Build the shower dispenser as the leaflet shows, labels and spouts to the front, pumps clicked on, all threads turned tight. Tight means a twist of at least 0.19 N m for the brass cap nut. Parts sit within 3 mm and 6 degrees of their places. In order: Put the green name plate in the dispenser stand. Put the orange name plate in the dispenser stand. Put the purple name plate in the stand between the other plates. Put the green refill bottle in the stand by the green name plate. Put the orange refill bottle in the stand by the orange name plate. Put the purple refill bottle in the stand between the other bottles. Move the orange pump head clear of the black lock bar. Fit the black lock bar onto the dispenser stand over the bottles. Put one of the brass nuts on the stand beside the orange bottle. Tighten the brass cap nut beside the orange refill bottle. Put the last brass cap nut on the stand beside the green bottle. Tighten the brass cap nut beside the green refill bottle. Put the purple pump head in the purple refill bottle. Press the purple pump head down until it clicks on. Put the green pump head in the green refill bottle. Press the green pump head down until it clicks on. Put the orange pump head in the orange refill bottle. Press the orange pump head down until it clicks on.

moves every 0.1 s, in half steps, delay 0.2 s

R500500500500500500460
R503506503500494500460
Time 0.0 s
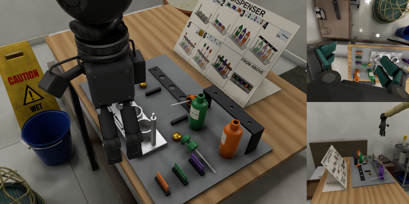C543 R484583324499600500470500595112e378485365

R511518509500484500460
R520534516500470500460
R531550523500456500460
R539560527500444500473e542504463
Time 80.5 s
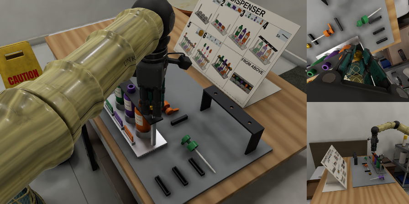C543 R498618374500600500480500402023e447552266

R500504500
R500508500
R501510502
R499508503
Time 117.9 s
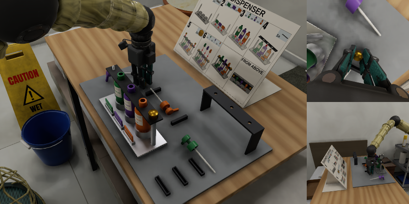C543 R489652442499600500568501573023e452537343

R500434500500464500500e495488478
R497432499500464500500e495486478
R493436498500464500500e495486478
R491440492500464500500e494486477
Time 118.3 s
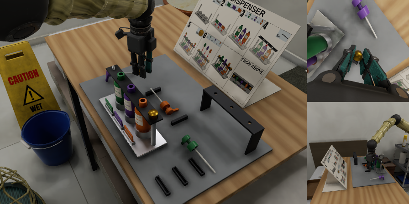C543 R489639442499600500551500586023e450534338

R485444488498464501500e493486473
R476450485498464501500e494486470
R471456482500464500500e495486466
R465462478500464500500e493486460
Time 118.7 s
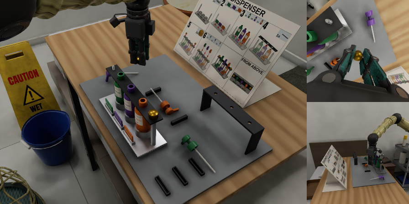C543 R487626441500600500526500597023e449531333

R459466471500464500500e492488456
R448468464499464503500e490486451
R443474462499466503500e489488449
R448484464500464500500e493494454
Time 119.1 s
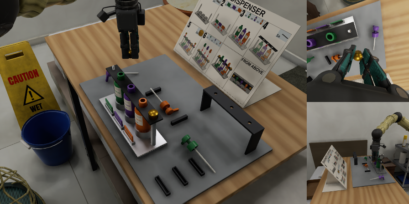C543 R479617436500600500498500600023e447527324

R459496471500464500500e500502462
R475506481499470503500
R487512492499476503500
R493516498498484501500
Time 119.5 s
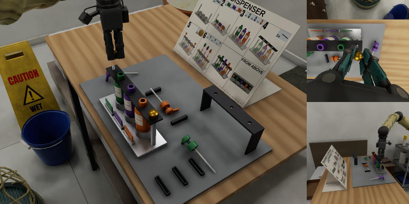C543 R469614428500600500472500596023e446526314

R496514499500492500500
R498514501500496500500
R500514500
hold
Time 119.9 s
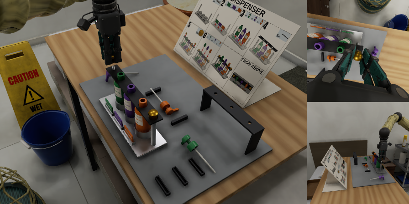C543 R467617427499600500460500591023e447527312

R500502500
hold
hold
R503504501
